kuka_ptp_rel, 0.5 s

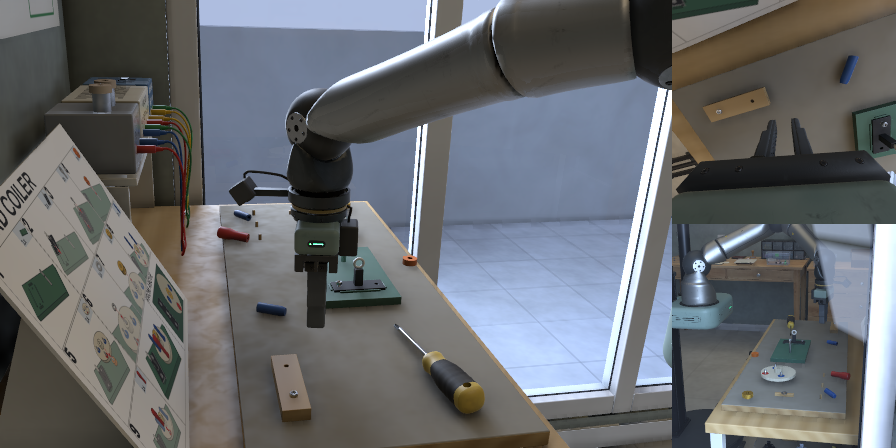R joints -28 61 -67 97 61 67 136, 570 -132 77, 0 0 -100, -22 -98 0, 20. Torso joints 463. Base. Camera 702 558 429, -20 -92 -32, -98 20 3

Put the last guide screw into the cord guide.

PTP_REL {A1 -6.56, A2 0.31, A3 2.19, A4 -5.09, A5 -2.12, A6 0.44, A7 -4.05}
